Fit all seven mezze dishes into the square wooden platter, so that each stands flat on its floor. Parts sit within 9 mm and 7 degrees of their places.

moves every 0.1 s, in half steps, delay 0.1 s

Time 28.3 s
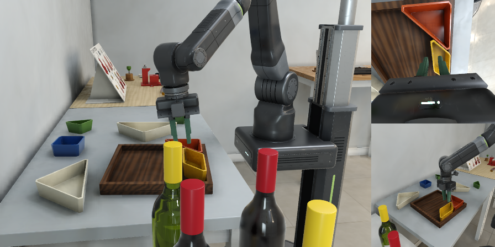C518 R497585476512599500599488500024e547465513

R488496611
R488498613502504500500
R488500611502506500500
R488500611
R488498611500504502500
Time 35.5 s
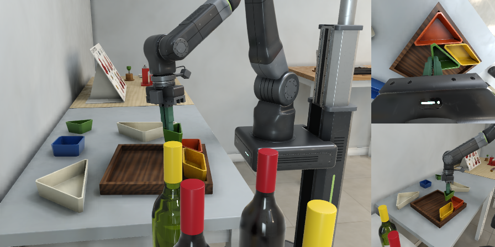C518 R487582485508599494574490434003e545463521

R502506466498506500500
R501502484
hold
hold
hold
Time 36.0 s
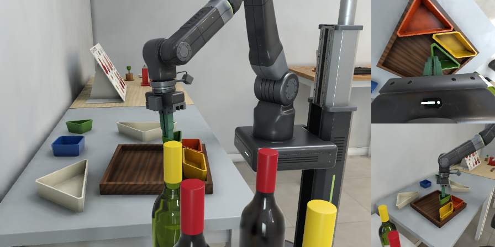C518 R488583476508599492571489430003e544465516

R500498502
R500500502
R500512504
R498528506
R498540504
R500544502
R502540502
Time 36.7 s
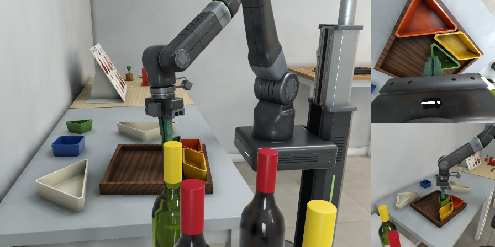C518 R487589477508599492571489430003e541467514

R502532502500500500500
R502520502
R502510504
hold
hold
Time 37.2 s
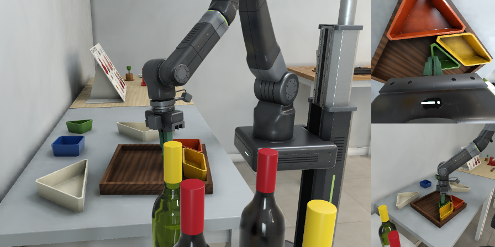C518 R487597477508599492571489430003e537469511

R502502502502500500521
hold
hold
hold
hold
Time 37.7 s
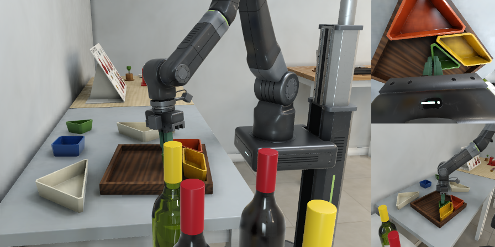C518 R487597477508599493571489430013e538470511

hold
R500490502
R500480502
R496464506500502500500
R487446511500504500500
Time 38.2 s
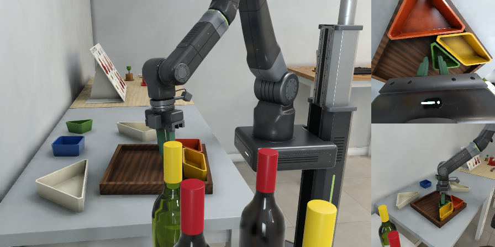C518 R487595477508599493571489430024e538469511

R465446520498510500500
R440464533500518500500
R418484542500524500500
R408494547500528500500
R404498549500528500500
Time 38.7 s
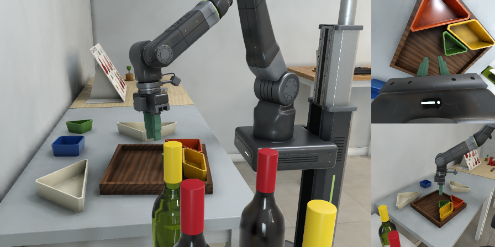C518 R475585483507599492562489422024e536468517

R403498551500528500500
R405500551500528500500
R405500551500528502500
R404500549500528502500
R404498549500528500500
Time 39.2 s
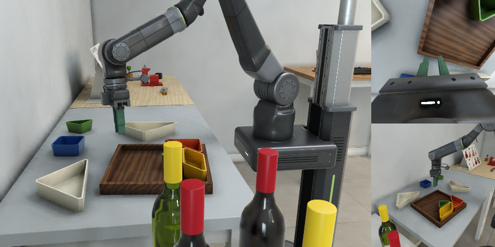C518 R448585496505599490539489409024e520475521

R404500549500528500500
R404504549500528502500
R408508549500528502500
R410512549500526502500
R422516542500524502500
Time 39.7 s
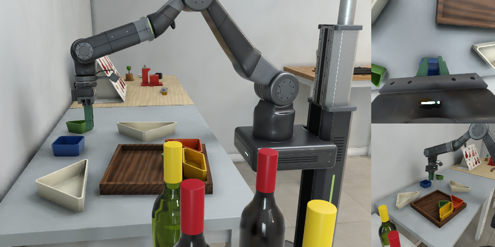C518 R422586509502599489514489402024e504487526

R440516533500518502500
R459510522500512502500
R479504513500508500500
R492500504
hold
